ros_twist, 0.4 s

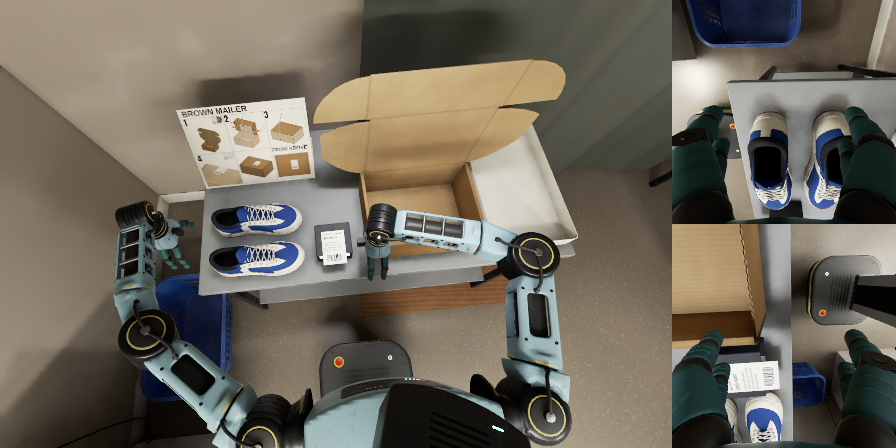R 444 -21 179, -5 0 -100, -100 1 5, 112, tips 19 -66 131, 19 66 131, -19 66 131, -19 -66 131. L 528 553 165, 0 0 -100, 100 -1 0, 112, tips 19 66 131, 19 -66 131, -19 -66 131, -19 66 131. Base. Camera 199 85 1060, 37 0 -93, -8 -100 -3

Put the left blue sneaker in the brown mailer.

right_twist: {linear: {x: 0.000, y: -0.001, z: 0.000}, angular: {x: 0.00, y: 0.00, z: 0.00}}
right_gripper: {position: 0.112}
right_thumb: {thumb_x: 0.000, thumb_y: 0.000, thumb_z: 0.000}
right_index: {index_x: 0.000, index_y: 0.000, index_z: 0.000}
right_middle: {middle_x: 0.000, middle_y: 0.000, middle_z: 0.000}
right_ring: {ring_x: 0.000, ring_y: 0.000, ring_z: 0.000}
left_twist: {linear: {x: 0.000, y: -0.001, z: 0.000}, angular: {x: 0.00, y: 0.00, z: 0.00}}
left_gripper: {position: 0.112}
left_thumb: {thumb_x: 0.000, thumb_y: 0.000, thumb_z: 0.000}
left_index: {index_x: 0.000, index_y: 0.000, index_z: 0.000}
left_middle: {middle_x: 0.000, middle_y: 0.000, middle_z: 0.000}
left_ring: {ring_x: 0.000, ring_y: 0.000, ring_z: 0.000}
cmd_vel: {linear: {x: 0.168, y: -0.242}, angular: {z: 0.027}}
